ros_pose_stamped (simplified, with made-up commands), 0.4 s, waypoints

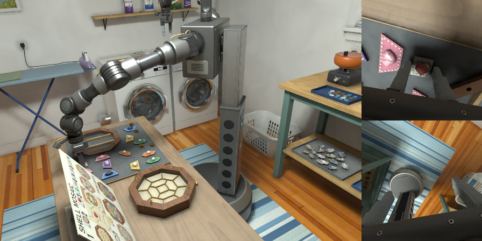R 454 -358 456, 0 0 -100, 0 -100 0, 110. L 459 696 35, 0 0 -100, 77 -64 0, 40. Base. Camera -385 1464 763, 35 -82 -46, -93 -37 -5
right_pose: {position: {x: 0.4538, y: -0.3579, z: 0.4560}, orientation: {x: 1.000, y: 0.000, z: 0.000, w: 0.000}}
right_gripper: {position: 0.1100}
left_pose: {position: {x: 0.4595, y: 0.6957, z: 0.0352}, orientation: {x: 0.906, y: 0.424, z: 0.000, w: 0.000}}
left_gripper: {position: 0.0405}
base: {forward: 0.0000, left: 0.0000, turn_left: 0.000}

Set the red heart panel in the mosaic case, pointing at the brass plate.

right_pose: {position: {x: 0.4533, y: -0.3583, z: 0.4560}, orientation: {x: 1.000, y: 0.000, z: 0.000, w: 0.000}}
left_pose: {position: {x: 0.4600, y: 0.6954, z: 0.0314}, orientation: {x: 0.906, y: 0.423, z: 0.001, w: 0.000}}
base: {forward: 0.0001, left: 0.0000, turn_left: 0.000}
